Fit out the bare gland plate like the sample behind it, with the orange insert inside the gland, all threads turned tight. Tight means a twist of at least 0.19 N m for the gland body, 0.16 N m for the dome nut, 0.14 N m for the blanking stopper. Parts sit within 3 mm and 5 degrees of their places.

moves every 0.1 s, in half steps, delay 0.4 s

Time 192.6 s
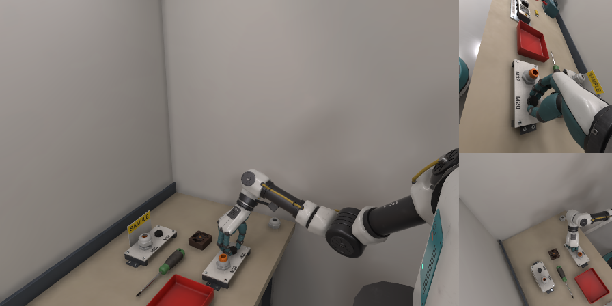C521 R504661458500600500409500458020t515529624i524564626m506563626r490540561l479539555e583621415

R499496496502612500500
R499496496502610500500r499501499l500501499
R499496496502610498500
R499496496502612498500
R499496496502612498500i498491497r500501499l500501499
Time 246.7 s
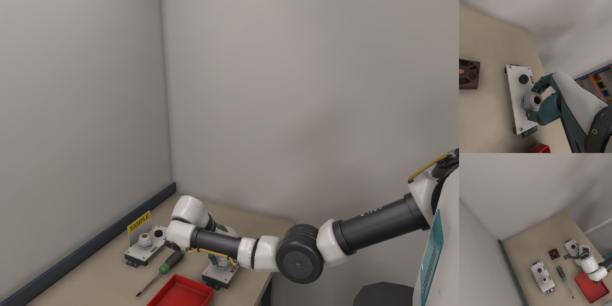C521 R497658442500600500590500543044t515518624i524576625m506576626r490543556l478542551e540608386

R502496498500470500500r500501503l500500503
R500498498500428500500r500500502l500500502
R501498496500398500500r500500502
R503496495500390500500
R502496498500390500500r500499501l500500501
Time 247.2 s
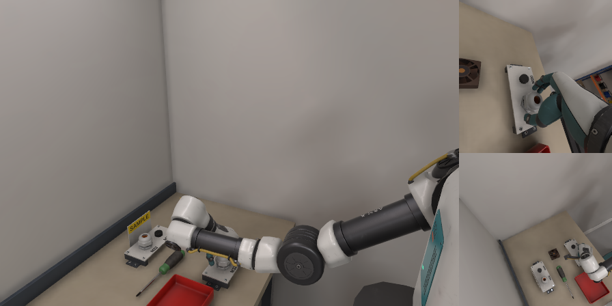C521 R497658443500600500587500549059t515510624i524583625m506583626r490541563l479540557e541610385

R502496498502390500500r500499501
R500498498502388500500
R502498498502390500500r500500501
R502496498500388500500
R502496498500388502500
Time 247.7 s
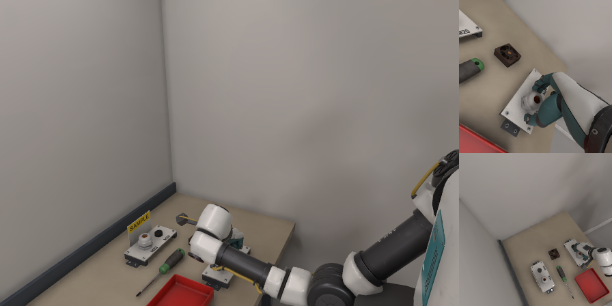C521 R497658442500600499512501599059t515509624i524583625m506583626r490541565l478540559e558626373

R500496498500388502500
R500498498500388500500
R500498498498388500500
R500496498498388500500
R500496498498388500500
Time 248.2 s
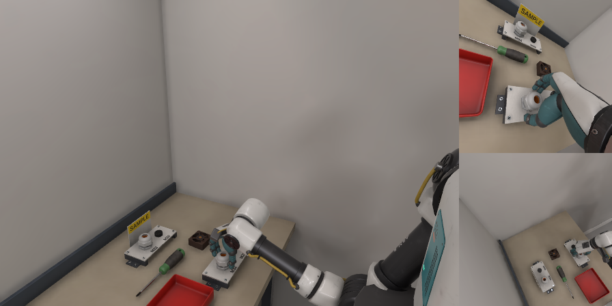C521 R497658442500600501425500566059t515509624i524583625m506583626r490541566l478540559e575633380

R500496498498388498500
R502496498498390498500
R502496498498388498500
R502496498498390500500
R500494498498390500500t500503500i500498500m500497500
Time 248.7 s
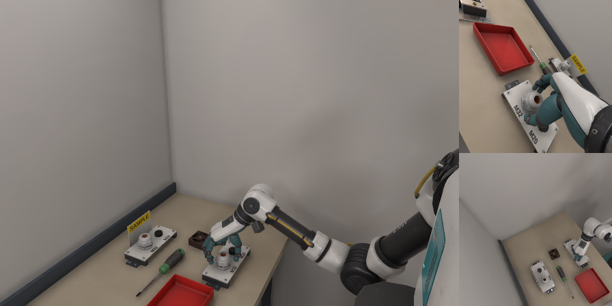C521 R497658442500600501403500476059t515509624i524583625m506583626r490541566l478540559e580627402

R499494496498422500500t500512500i500488500m500488500
Rt500512500m500488500
Rt500511500i500489500m500489500
Rt500498500m500499500
R504496497500504500500t500504499i500498499m500497498
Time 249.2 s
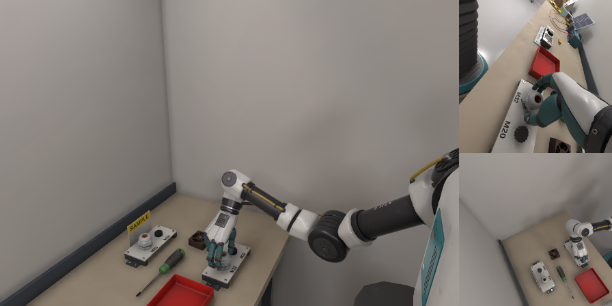C521 R496658443499600500458500409051t515513624i524580626m506579626r490541566l478540559e560612412

R504498497500508498500t501511498i499496499m500494498r500500497l501500498
R502498500502536498500t502518496i499493498m500491497
R502496500502574500500r500500497l501500497
R504496497500602500500t503517497i499491498m500489497r500500497
R504496497500608500500i499490498r500500497l501500498
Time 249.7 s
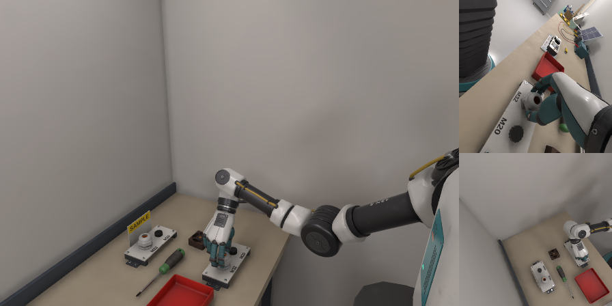C521 R497658442500600500459499409039t514518624i524572625m506573625r490541565l478540559e560612412

R501496496500612500500r500500497l500500498
R501496496502610502500r500500497l500500498
R501496496502612502500
R501496496500612500500r500501497l500501498
R501496496500610500500
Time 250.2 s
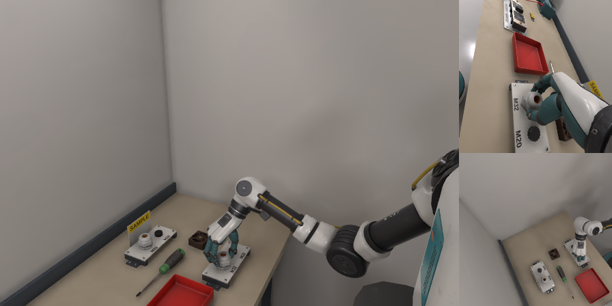C521 R497658443501600500406501465037t514520624i524572625m506573625r490540561l479540555e578626405

R501496496502612500500
R501496496502612498500r499501499l500501498
R499496496502612498500
R499496496502612498500
R499496496502612500500t503517496m500490497r500502499
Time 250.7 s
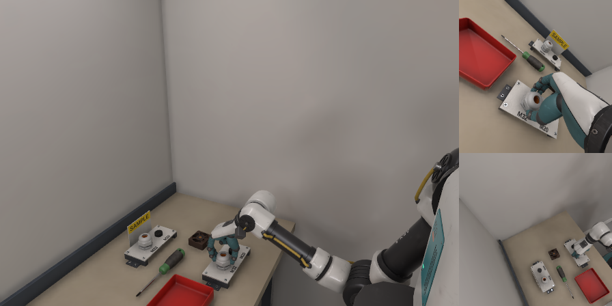C521 R497658443499600499418500557037t515520624i524572625m506572625r490541557l479541552e577633383

R499496496502610500500
R499496496500610498500
R497496496500610498500
R497496496500612498500
R497496496500612498500
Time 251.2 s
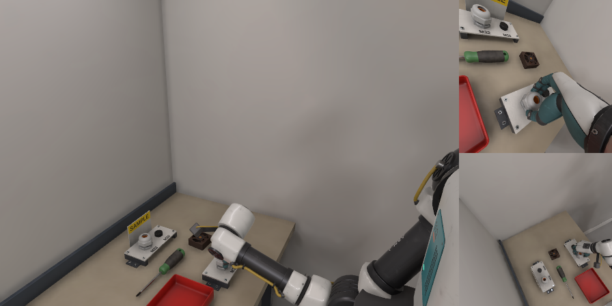C521 R497658443499600500501500600037t515520624i524571625m506572625r490543556l478542551e561628373

R498496498500612498500t503516497i498492498m500492497
R500494498500580498500t501507499i499496499m500496499
R500494498500536498500t501500500i500501500m500501500
R500494498500508500500t501497500i501503500m500502500
Rt501496500i500504500m500504500
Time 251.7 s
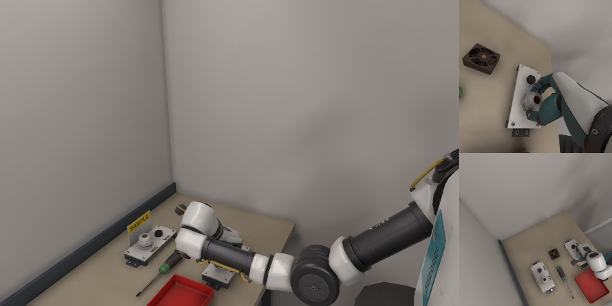C521 R497658442500600500582500557037t514519624i524571625m506572625r490543556l478542551e543612384

Rt501490500i500511500m500511500r500499502l500499501
Rm500511500r500498506l501498505
Rt500496500m500506500r500499504l500499504
Rr500498506l501498504
R502496498500480500500i499500500r500499505l500499504
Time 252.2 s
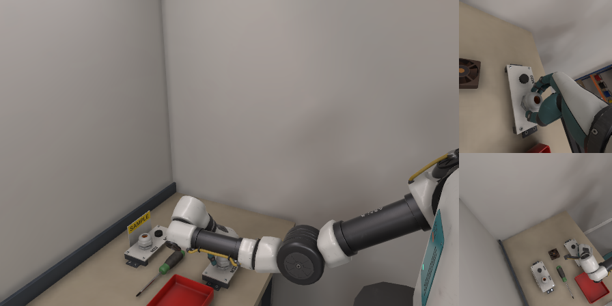C521 R497658442500600500590500543049t515514624i524577625m506578626r490543556l478541551e540608386

R502498498500438500500l501500504
R501500496500402500500
R501496496500388500500r500500501
R501494496502386500500l500500501
R502496498502386500500
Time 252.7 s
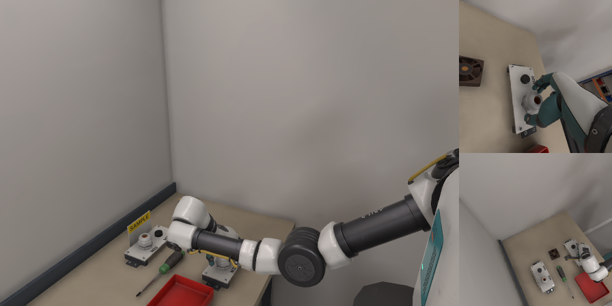C521 R497658443500600499581500559059t515510624i524584625m506584626r490541565l478539558e543612384

R502498498502386500500
R502498500500386500500
R502498498500386500500
R500496498500386502500
R500496498500386502500
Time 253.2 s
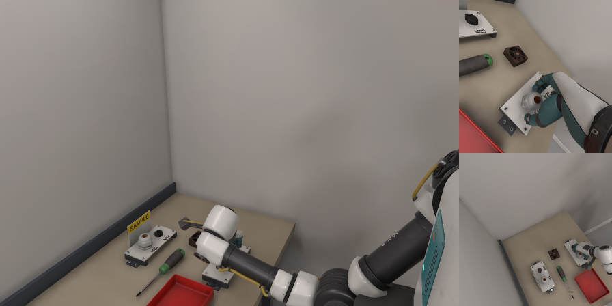C521 R497658442500600500495500600059t515510624i523583625m506584626r490541566l479539560e562628373

R500496498500386500500
R499498496498386500500
R499498496498384500500
R500498498498386500500
R500496498498386500500
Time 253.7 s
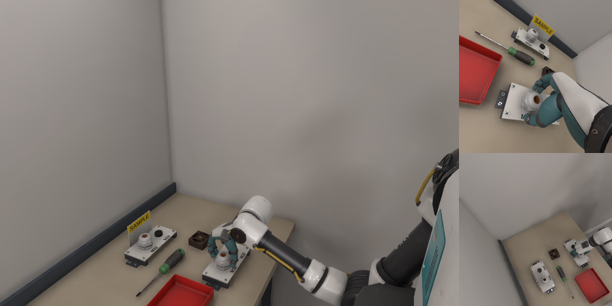C521 R497658443500600501414500551059t515510624i523583625m506584626r490541566l479539560e578633384

R500496498498384498500
R502496498498384498500
R502494498496406501500t500511500i500489500m500489500
R502492498498450500500t500513500i500488500m500488500
Rt500512500i500488500m500488500
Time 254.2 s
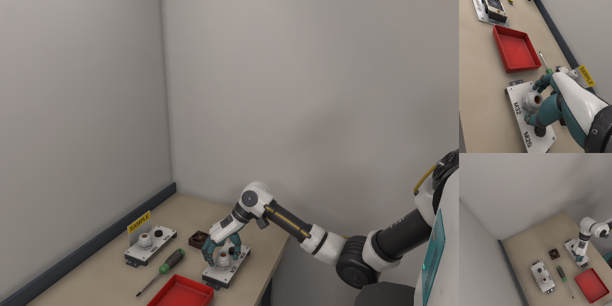C521 R497659442500600501411501454059t515510624i523583625m506584626r490541566l479539560e577624406

R503496495500502500500t500503500i500499500
R504496497500506500500i500498499m500498499
Rt502512497i499493498m500494497r500500498l500500498
R502498498500524498500t503522495i499488498m500490496r500500497l501500497
R502498498500564498500t503524494i499487498m500487496
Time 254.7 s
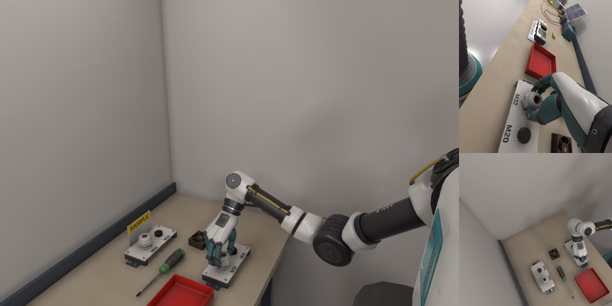C521 R497658442500600500437500422039t514519625i524574626m506573626r490541566l479539560e568617411

R502496498500598500500t503525493i499486497m500486496r500500497l501501497
R502496498500612502500r500500497
R502496498500614500500l500500498
R501498496502616500500r500500497l500500498
R501498496502616500500
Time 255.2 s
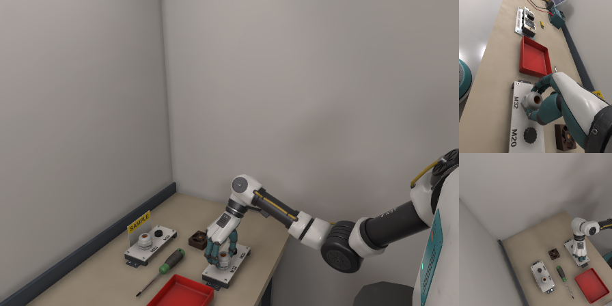C521 R497658442500600500412500452037t514521624i524573625m507572625r490540563l479540556e576624407

R501496496502616500500t504525493r500501497l500501498
R502496498500614500500
R502498498502614498500
R502496498502606498500t505524493r499501498l500501498
R501496496502590498500
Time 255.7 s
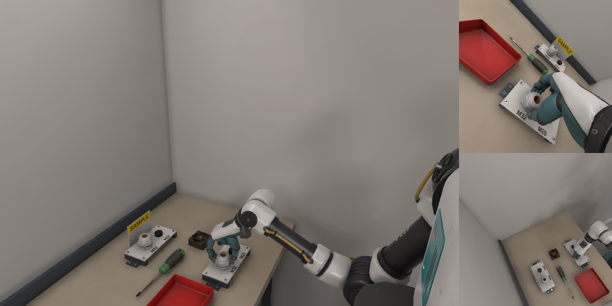C521 R497658442500600499412500548036t514521624i524573625m507573625r490541558l479540553e578633385

R502496498502576498500t509524494m498484495r500501499
R504496497500572498500
R506496497500572498500t516525494i498490498m497483494r500501500
R499496496500572500500
R495496495500558500500t518523494i497488497m500491497
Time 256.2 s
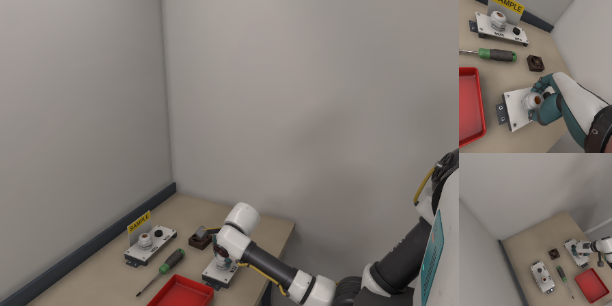C521 R496658442500600500477500597035t507522623i525570625m508574626r490542556l478542551e565630372

R495494497500534500500t520521495i496488497m500493498
Rt522518496i495489497
Rt522515497i495490498m499493498
Rt521513498i495491498m499494498
Rt513511499i497492499m499495499
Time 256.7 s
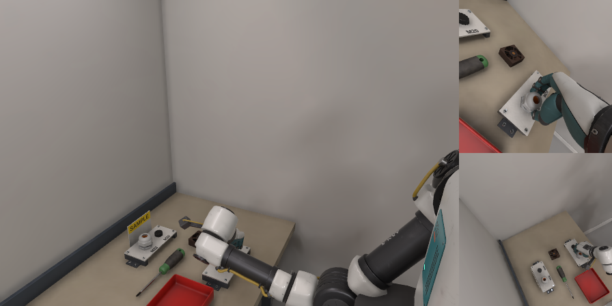C521 R497659443500600500525500597031t502525622i527571625m506569625r490543556l478542551e557625374

R497496494500502500500t506504500i499497499m500498499
R497496494500498500500t500499500i500501500m501501500
R497496496498496500500t501497500i500503500m501503500
R497494496498494500500t501495500i500504500m500504500
R500484498498502500500t507485501i500513500m500513500r500498503l500499501
R502472498500508500500t510492502i498506500m500507500r500498506l501498506
R504448499500508500500t509486501i498513500m500514500r500500505l500499504
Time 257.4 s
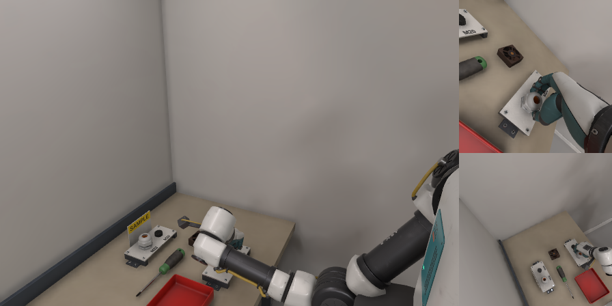C521 R497658442500600501524499597034t501523622i527573625m506571625r490543556l478542551e557625373

R510428500500502498500t506492501i498507500m500508500r500500503l500499503
R519410507500498500500t504494500r500500502l500500502
R528404511500496500500r500500502
R541416517500494500500r500500502
R553430524r500500502l500500502
